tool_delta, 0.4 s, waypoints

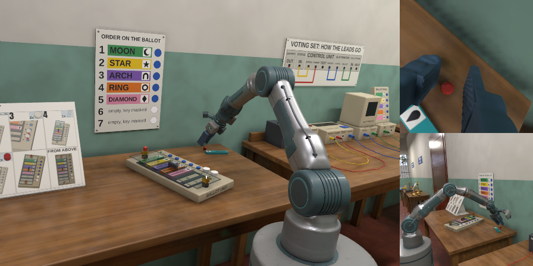R 76 505 1606, -36 82 45, 57 -19 80, 30. Base. Camera 551, 3 28 96, 100 -10 0

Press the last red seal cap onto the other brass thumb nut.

R486494520500500500492 B500500500
